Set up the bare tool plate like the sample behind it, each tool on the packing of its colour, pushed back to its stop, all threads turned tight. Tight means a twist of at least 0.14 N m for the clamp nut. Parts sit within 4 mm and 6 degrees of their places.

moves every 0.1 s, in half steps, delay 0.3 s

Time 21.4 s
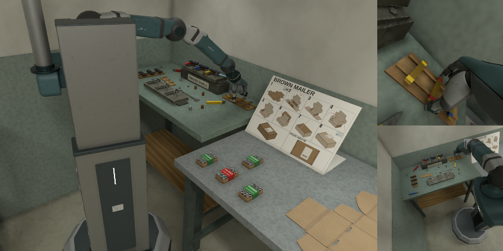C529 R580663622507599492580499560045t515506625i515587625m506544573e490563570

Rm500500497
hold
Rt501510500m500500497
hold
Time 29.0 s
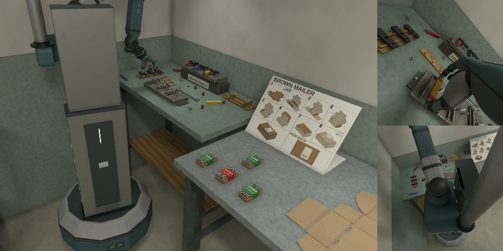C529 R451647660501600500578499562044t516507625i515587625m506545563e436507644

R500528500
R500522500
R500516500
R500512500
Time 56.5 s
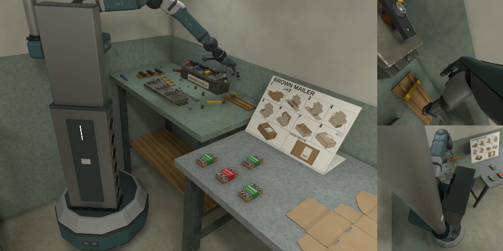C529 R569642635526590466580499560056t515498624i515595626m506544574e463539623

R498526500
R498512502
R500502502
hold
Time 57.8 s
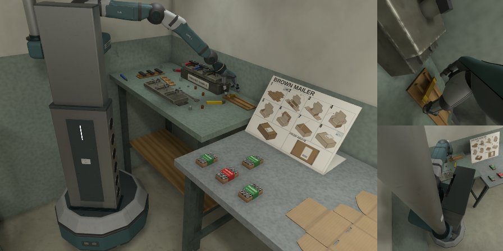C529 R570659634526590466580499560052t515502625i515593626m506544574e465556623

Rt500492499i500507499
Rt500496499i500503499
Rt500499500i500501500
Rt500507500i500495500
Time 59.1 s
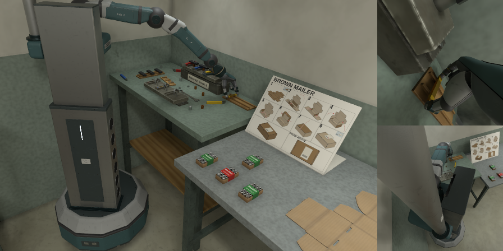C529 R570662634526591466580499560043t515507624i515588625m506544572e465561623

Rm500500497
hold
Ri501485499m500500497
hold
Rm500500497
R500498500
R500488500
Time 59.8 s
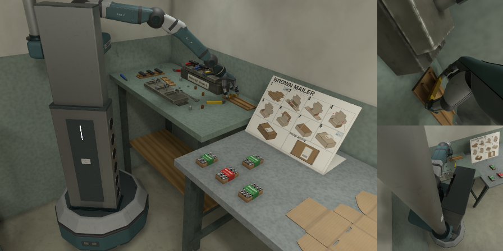C529 R570662634526591466580499560043t515508624i515587625m506544566e465561623

R500472500i501487500m500501498
R500450500
R498432500
R488414499
R472408496
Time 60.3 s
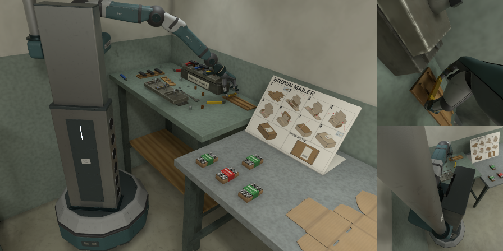C529 R570660634526590466580499560043t516507624i515587625m506544563e465558623

R442428492
R413458488498498500500
R397484487
R391496487
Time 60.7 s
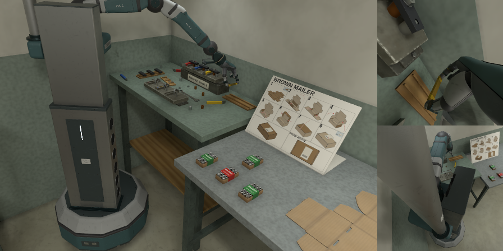C529 R567643634526590466580499560043t516508624i515587625m506545562e464540622

R391502485
R393502485500500500500
R393502485498498500500
R391502485
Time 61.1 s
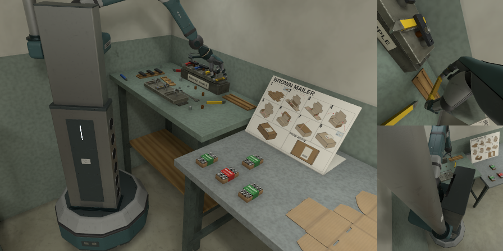C529 R547637632528590466579499561043t516508624i515587625m506545562e457520622

R391502485
R393502485
R393502485498498500500
R393500485
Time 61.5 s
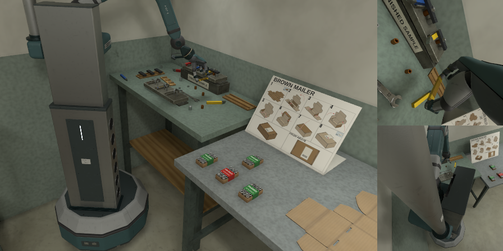C529 R524637629529589466579499562043t516508624i515587625m506545562e451509621

R393502485
R397510485
R417530489500498500500
R440550492
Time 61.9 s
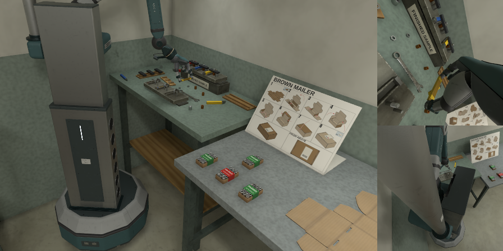C529 R501637626529589465578499562043t516508624i515587625m506545562e447503621

R468558496
R488554497
R498540498
R500526500500500500500
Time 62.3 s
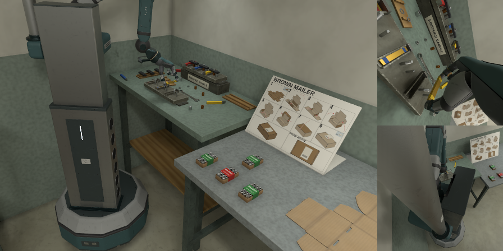C529 R483643624530589465578498563043t516508624i515587625m506545562e450507622

R500512500
hold
hold
R498506500500500502500
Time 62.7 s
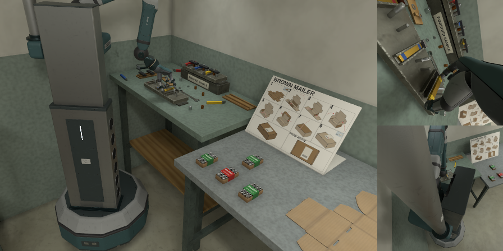C529 R481652624530589465578499563043t516508624i515587625m506545562e455516622

R496512502502500504500
R496514502
R498512500500500502500
R500510500
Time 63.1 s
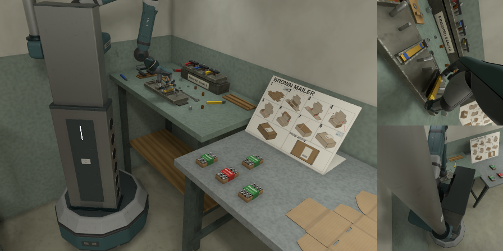C529 R481654623529589465578499563043t516508624i515587625m506545562e456517622

R500508500
R500506500
R500506500
R500506500
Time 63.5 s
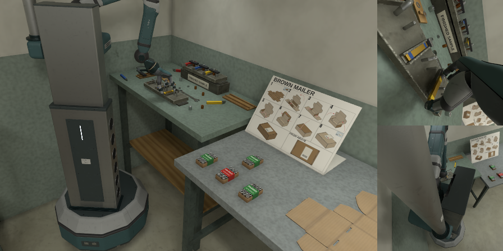C529 R480656624528590465578500563043t515508624i515587625m506545562e457519623

hold
hold
hold
R500492500
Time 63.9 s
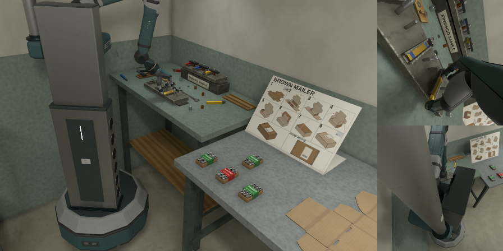C529 R480657624528590465578500563043t515508624i514587625m506545562e458521623

R500482500
R500478500
R500480500
R500488500
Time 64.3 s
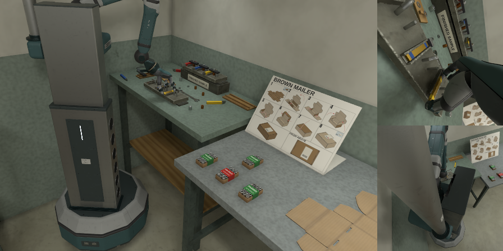C529 R480656624528590465578500563043t515508624i515587625m506545562e457520623

hold
hold
R500506498500502500500
R502512496
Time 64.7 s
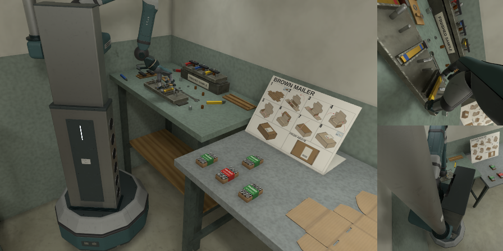C529 R480653624528590465578500563043t515508624i515587625m506545562e455516623

R502514498
R500510500
R500508500
R500508500
R500510500
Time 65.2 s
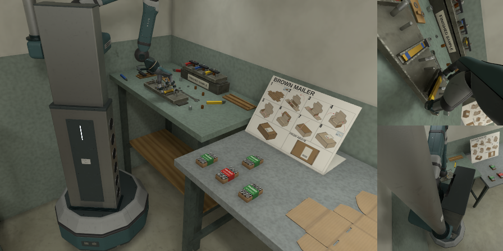C529 R481655623527590465578500562043t515508624i515587625m506545562e456518622

R500510500
R502508498
hold
R500502498
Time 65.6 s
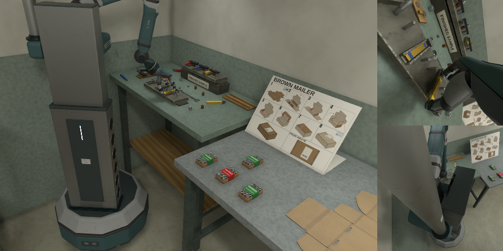C529 R480656624528590466578500562043t515508624i515587625m506545562e457520623

hold
R500500498
R500492498
R500482498
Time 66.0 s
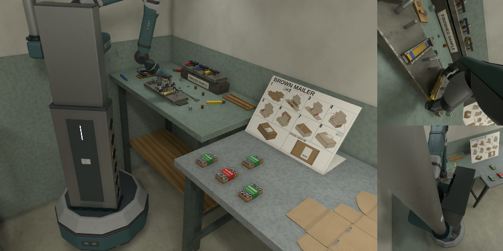C529 R481657624528590466578500562043t515508624i515587625m506545562e458521623

R500478498
R500482498
R500488498
hold
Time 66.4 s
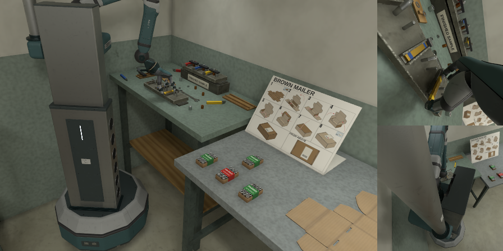C529 R481655624527590465578500562043t515508624i515587625m506545562e457519623

hold
hold
R500506502
R500512502500500498500
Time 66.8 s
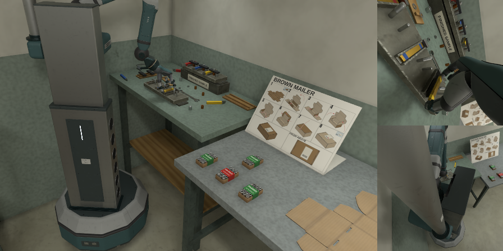C529 R481653623527590465578500562043t515508624i515587625m506545562e455516622

R500514502
R502512500
R502508500
R500508500
R498510500
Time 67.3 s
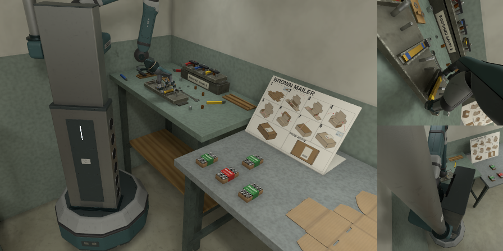C529 R481655624528590466578500562043t515508624i515587625m506545562e457519622

R500512500
hold
hold
hold
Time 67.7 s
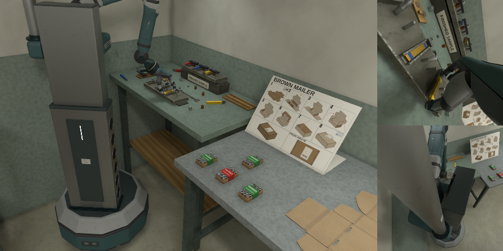C529 R481657624528590466578499562043t515508624i515588625m506545562e457521623

R500492500
R500482498
R500478498
R500480500
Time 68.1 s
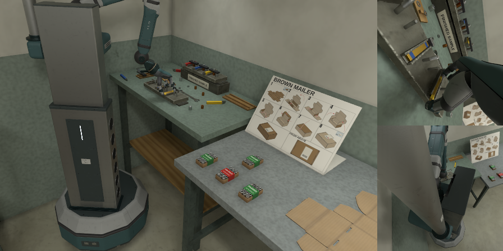C529 R481657624528590466578499562043t515508624i515587625m506545562e458521623

R500488500
hold
hold
R500506498500500502500
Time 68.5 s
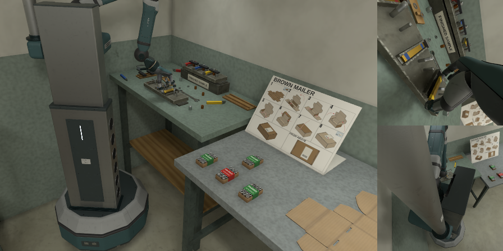C529 R481654624528590466578499562043t515508624i515587625m506545562e456517622

R500512498
R500512498500500502500
R500510498
R500508500
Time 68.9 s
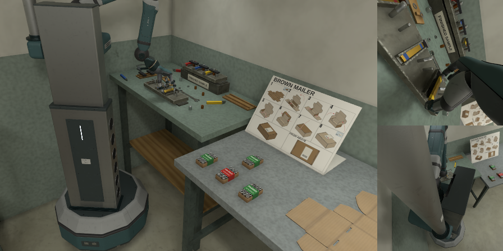C529 R481654623527590465578500562043t515508624i515587625m506545562e456517622

R500508500
R500510500
R500512500
R502510498
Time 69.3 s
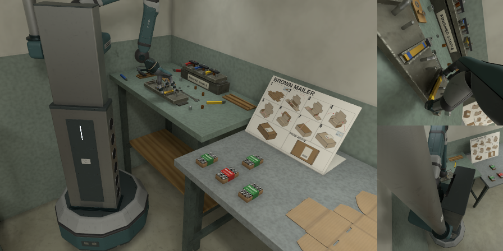C529 R481656623527590465578500562043t515508624i514587625m506545562e457519622

hold
hold
R500492498
R500482498
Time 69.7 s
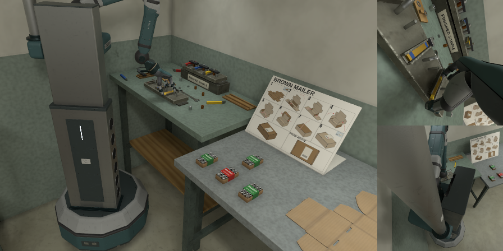C529 R481657624527590466578500562043t515508624i515587625m506545562e458521623

R500478498
R500480498
R500488498
hold
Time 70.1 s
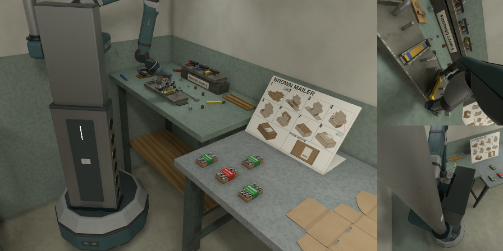C529 R481655624527590465578501562043t515508624i515587625m506545562e457519623

hold
R500506500502502502500
R502510500
R502510500
R500510500
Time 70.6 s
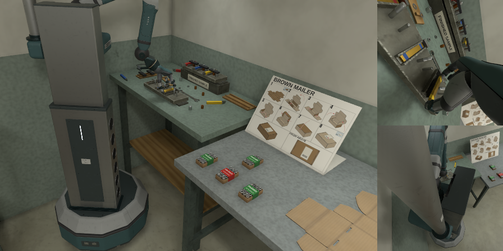C529 R481653623527590465578501562043t515508624i515587625m506545562e455516622

R500510500
R500508500
R500510500
R500512500
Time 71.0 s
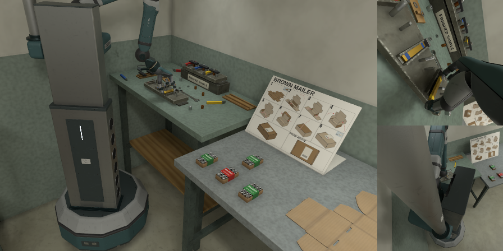C529 R481655623526590466579501561043t515508624i515587625m506545562e456518622

hold
hold
R500502498
hold
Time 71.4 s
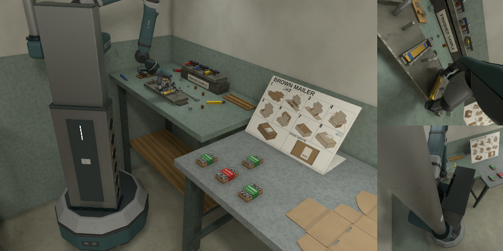C529 R481657624526590466579500562043t515508624i515587625m506545562e457520623

R500500498
R500492498
R500482498
R500478498
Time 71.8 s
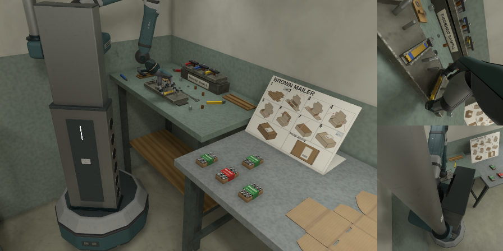C529 R481657624526590466579501562043t515508624i515587625m506545562e457520623

R500480498
hold
hold
hold
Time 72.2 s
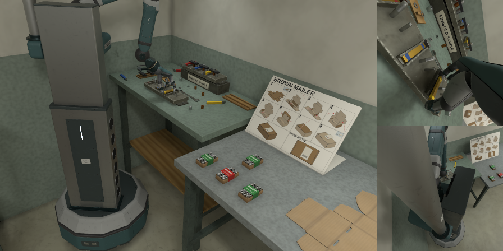C529 R481654624526590466579501562043t515508624i515588625m506545562e456517622

R500504498
R498510498
R500510498
R500510500
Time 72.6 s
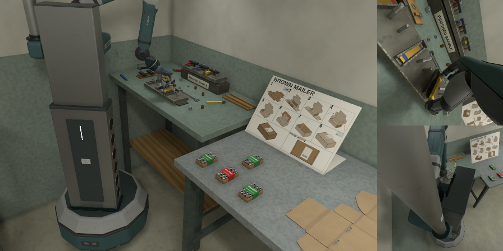C529 R481653624526590466579501562043t515508624i515588625m506545562e455516622

R500508500
R500508500
R500510500
R500512500
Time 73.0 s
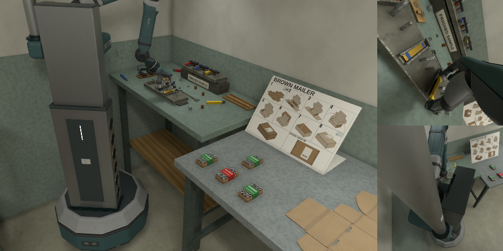C529 R481656623526590466579501561043t515508624i515588625m506545562e456518622

hold
hold
hold
R500492498
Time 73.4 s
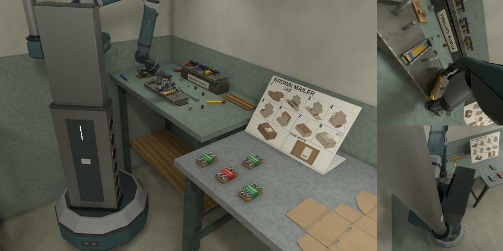C529 R481657624526590466579501562043t515508624i515587625m506545562e457520623

R500482498
R500478498
R500480498
hold
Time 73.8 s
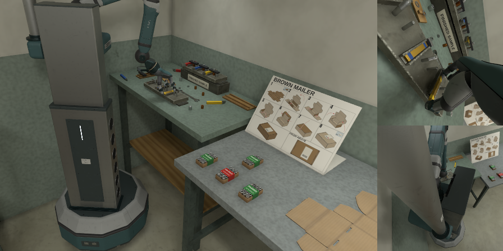C529 R481656624526590466579501562043t515508624i515588625m506545562e457519623

R500496500
hold
hold
R502506496500500496500
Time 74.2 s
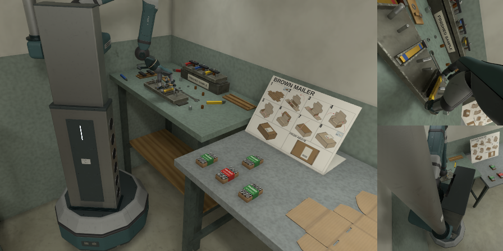C529 R481653623526590466579501562043t515508624i515588625m506545562e455516622

R506510494498500496500
R504512496
R500510500
R500508502500500498500
hold
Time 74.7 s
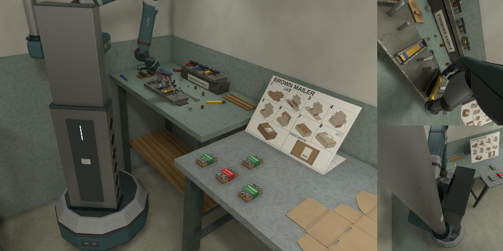C529 R481654623527590465579500562043t515508624i515588625m506545562e456517622

R500504500
R500506500
hold
R500506500
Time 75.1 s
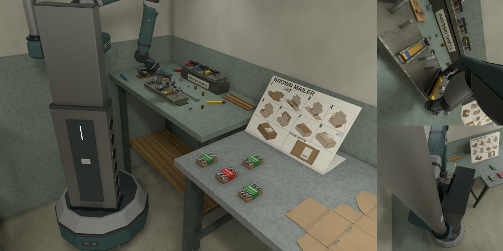C529 R481655623528590466579499562043t515508624i515587625m506545562e457519622

hold
hold
R500492498498500504500
R504482502498498504500
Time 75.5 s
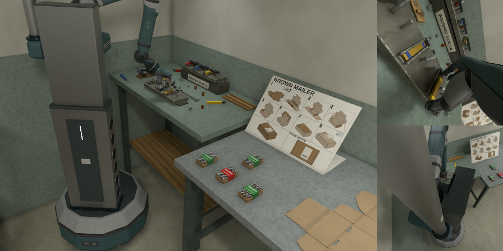C529 R481656623529589466579498562043t515508624i514587625m506545562e457520622

R519482515502498504500
R534488528504500504500
R542494533506500504500
R540500533504500504500
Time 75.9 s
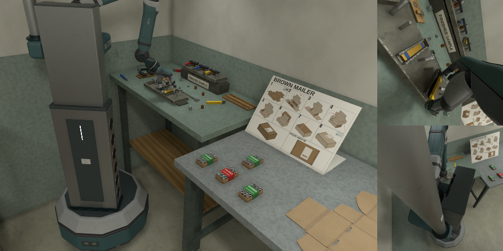C529 R481654624528590465578500562043t515508624i515587625m506545562e456517622

R530504526504500504500
R519508519
R509510511502500500500
R504510504
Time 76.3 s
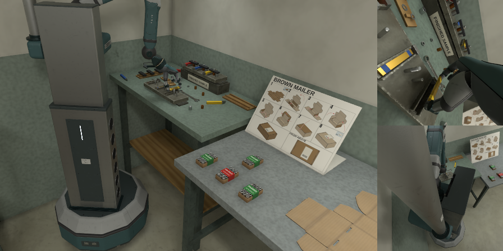C529 R489653630525591468578501563044t515506624i515586626m506545562e454515625

R502508502
hold
hold
R500502502
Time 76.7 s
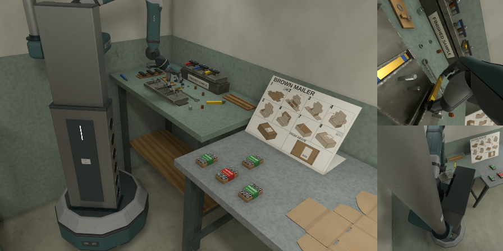C529 R492655632524592470578500563044t515506624i515586625m506545562e455516626

R502500502
hold
R500500500
hold
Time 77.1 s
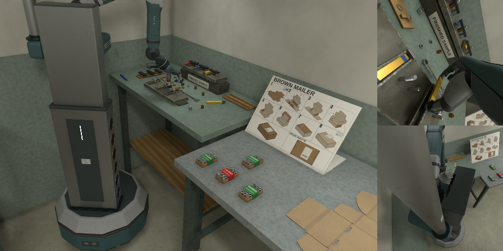C529 R492655633524592470578500563044t515507624i515586625m506545562e455516627

hold
Rt502512500i501490500
Rt500504500i500497500
Rt500499500i500501500
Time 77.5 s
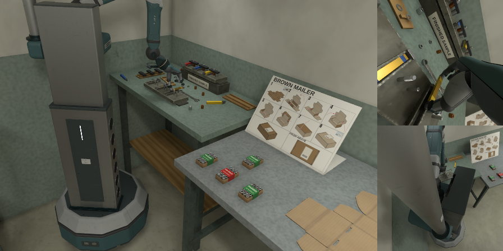C529 R492654633524592470578500563044t515507624i515586625m506545562e455516627

Rt500497500i500503500
Rt500495500i500505500
Rt500492500i500507500m500499505
Rt500494500i500505500m500499506
Rt500497500m500500506
